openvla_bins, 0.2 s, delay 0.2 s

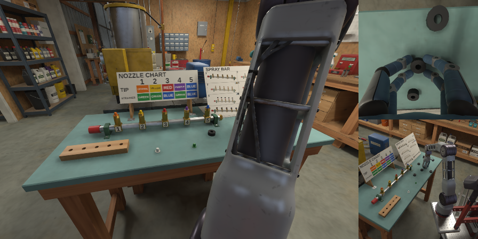R 357 52 648, 0 89 46, -98 8 -17, 21, tips 18 -19 147, 18 18 147, -18 19 147, -18 -19 147. Base. Head -47 27. Camera 366, 0 -89 -46

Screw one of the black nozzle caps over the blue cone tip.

128 128 128 128 128 128 0 128 132 127 128 123 126 128 123 126 128 133 126 128 128 128 128 128
